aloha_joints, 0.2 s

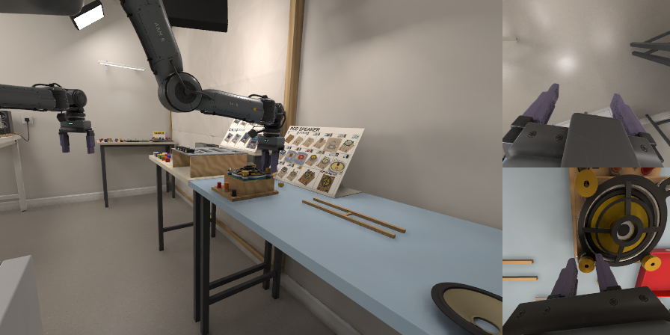R joints 11 13 54 74 -28 -91 18, 353 -611 899, 1 1 -100, 70 71 1, 33. L joints 0 0 -11 99 3 -99 7, 428 180 927, 0 0 -100, 0 -100 0, 94. Torso joints 606. Camera -510 -545 1055, 98 0 -18, 1 -100 4
[0.004, 0.009, -0.189, 1.724, 0.061, -1.727, 0.129, 1.00, 0.184, 0.223, 0.938, 1.297, -0.484, -1.587, 0.308, 0.35, 0.606]

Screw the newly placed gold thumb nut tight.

[0.003, 0.009, -0.189, 1.724, 0.061, -1.726, 0.129, 1.00, 0.195, 0.261, 0.962, 1.246, -0.730, -1.578, 0.072, 0.35, 0.606]
